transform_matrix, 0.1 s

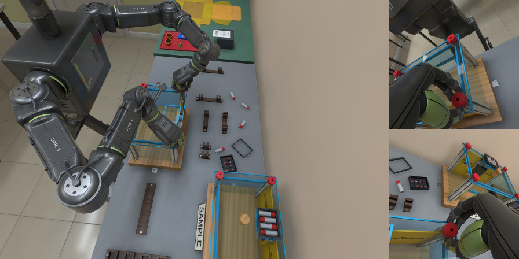R 418 -188 212, 1 1 -100, 90 -43 1, 18, tips 13 29 124, 25 64 125, 6 61 125, -10 43 56, -22 42 51. L 419 88 213, 1 -1 -100, 97 25 1, 17, tips 14 -30 123, 25 -65 126, 6 -59 125, -10 -42 57, -22 -42 51. Base. Camera 519 -572 892, -3 55 -83, 100 10 3
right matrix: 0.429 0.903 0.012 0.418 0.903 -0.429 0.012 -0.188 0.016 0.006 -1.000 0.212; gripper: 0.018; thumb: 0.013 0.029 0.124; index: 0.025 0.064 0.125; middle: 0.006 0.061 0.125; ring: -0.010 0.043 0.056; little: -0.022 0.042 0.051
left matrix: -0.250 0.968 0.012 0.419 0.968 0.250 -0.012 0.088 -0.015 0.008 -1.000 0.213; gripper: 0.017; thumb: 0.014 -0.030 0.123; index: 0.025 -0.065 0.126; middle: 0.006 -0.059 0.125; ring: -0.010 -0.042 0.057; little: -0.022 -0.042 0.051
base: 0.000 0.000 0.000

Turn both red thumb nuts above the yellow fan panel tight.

right matrix: 0.551 0.835 0.004 0.419 0.835 -0.551 0.002 -0.187 0.003 0.002 -1.000 0.212; gripper: 0.004; thumb: 0.018 0.048 0.118; index: 0.023 0.054 0.122; middle: 0.005 0.053 0.121; little: -0.021 0.042 0.051
left matrix: -0.115 0.993 0.008 0.420 0.993 0.115 -0.004 0.091 -0.005 0.007 -1.000 0.213; gripper: 0.003; thumb: 0.018 -0.045 0.118; index: 0.022 -0.051 0.121; middle: 0.005 -0.050 0.120; ring: -0.010 -0.043 0.056
